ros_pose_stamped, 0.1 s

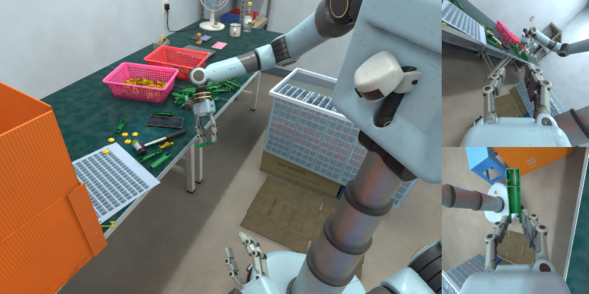R 319 -430 98, 1 61 -79, 72 -55 -42, 26. L 397 28 158, 1 -100 0, -75 -1 67, 40. Camera 576 346 744, -28 -72 -64, -94 33 5
right_pose: {position: {x: 0.3189, y: -0.4304, z: 0.0978}, orientation: {x: -0.872, y: -0.368, z: -0.132, w: 0.296}}
right_gripper: {position: 0.0264}
left_pose: {position: {x: 0.3968, y: 0.0279, z: 0.1580}, orientation: {x: 0.647, y: -0.286, z: 0.291, w: 0.644}}
left_gripper: {position: 0.0400}

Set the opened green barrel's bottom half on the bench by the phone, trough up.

right_pose: {position: {x: 0.3107, y: -0.4899, z: 0.0934}, orientation: {x: -0.893, y: -0.372, z: -0.105, w: 0.232}}
right_gripper: {position: 0.0208}
left_pose: {position: {x: 0.3966, y: 0.0279, z: 0.1581}, orientation: {x: 0.647, y: -0.286, z: 0.291, w: 0.644}}
